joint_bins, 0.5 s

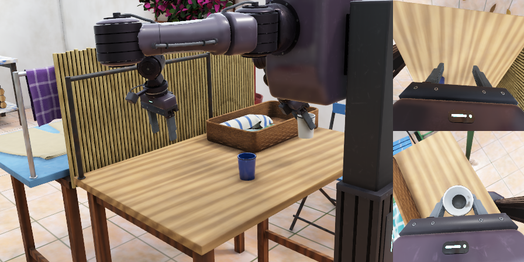R joints 109 20 -137 130 -75 9 122, 256 -250 140, -22 -50 -84, -91 41 0, 58. L joints 93 72 -96 123 -76 2 51, 402 246 204, 8 -18 -98, 100 0 8, 70. Torso joints 795. Camera -588 998 583, 72 -63 -29, -67 -74 -5

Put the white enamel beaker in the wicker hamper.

154 122 117 98 128 140 64 121 128 128 128 128 128 128 128 163 128
